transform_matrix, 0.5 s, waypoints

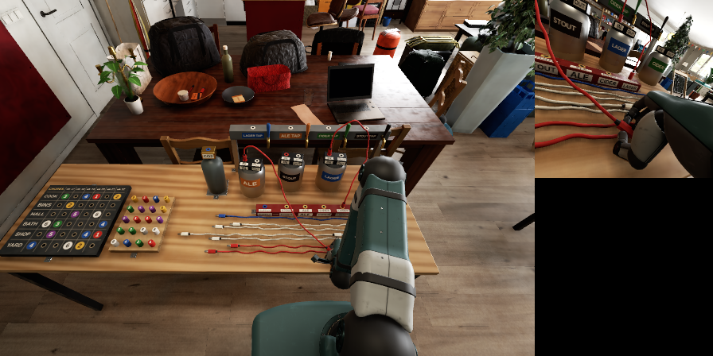R 425 -86 16, 30 17 -94, 79 -60 14, 2, tips 15 34 106, 19 57 106, 7 45 68. Base. Camera 18 172 949, 65 -1 -76, -1 -100 0
matrix: 0.539 0.789 0.295 0.425 0.783 -0.599 0.170 -0.086 0.311 0.139 -0.940 0.016; gripper: 0.002; thumb: 0.015 0.034 0.106; index: 0.019 0.057 0.106; middle: 0.007 0.045 0.068
base: 0.000 0.000 0.000

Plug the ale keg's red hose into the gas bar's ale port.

matrix: 0.539 0.789 0.295 0.425 0.783 -0.599 0.170 -0.086 0.311 0.139 -0.940 0.021; gripper: 0.000; thumb: 0.021 0.057 0.091; index: 0.023 0.036 0.093; middle: 0.007 0.045 0.063
base: 0.000 0.000 0.001
